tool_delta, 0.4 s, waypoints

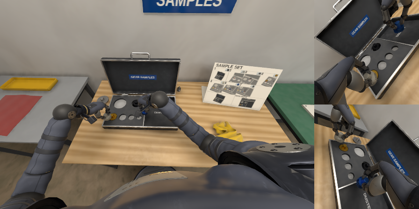R -75 533 341, -2 100 2, -67 -3 75, 9, tips 14 35 123, 25 59 125, 6 57 124, -10 43 56, -22 42 51. L -309 549 313, 2 100 3, -36 4 -93, 12, tips 15 -33 124, 23 -59 125, 6 -61 125, -10 -43 56, -22 -42 51. Base. Head -13 54. Camera 682, 0 81 58, 100 0 0

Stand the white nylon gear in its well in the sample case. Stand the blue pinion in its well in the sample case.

R560563533499500515491t503511497i497489496m500498499r500500500l500500500 L468493499501499484488t501487496i499506498m500507498r500500500l500500501 B500500500
